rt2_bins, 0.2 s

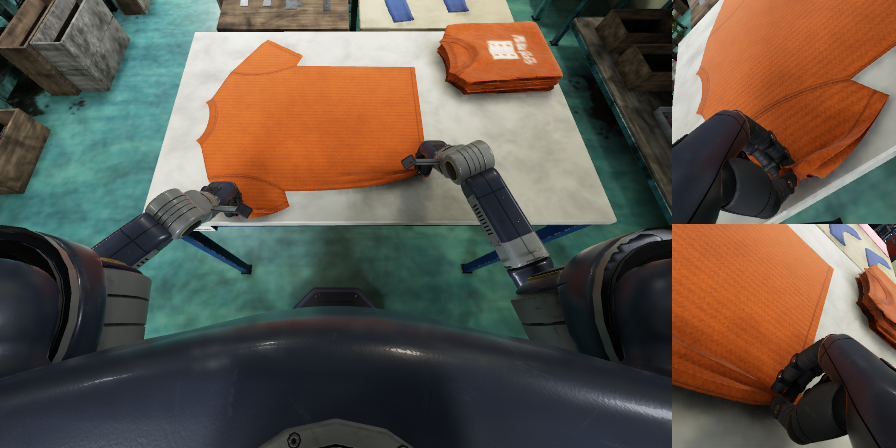R 489 -236 829, 1 0 -100, 100 0 1, 0, tips 17 45 121, 22 59 125, 5 59 125, -12 54 122, -28 56 109. L 366 260 829, -6 0 -100, -100 0 6, 0, tips 16 -45 121, 20 -60 126, 4 -55 124, -12 -52 122, -28 -54 109. Base. Head 0 69. Camera 88 0 1453, 36 0 -93, 0 -100 0

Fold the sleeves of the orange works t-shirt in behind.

0 115 128 129 128 128 128 255 128 128 128 128 128 128 128 128 128 128 128 128 128 128 128 115 128 129 128 136 128 255 128 128 128 128 128 128 128 128 128 128 128 128 128 128 128 128 128 128 128 128
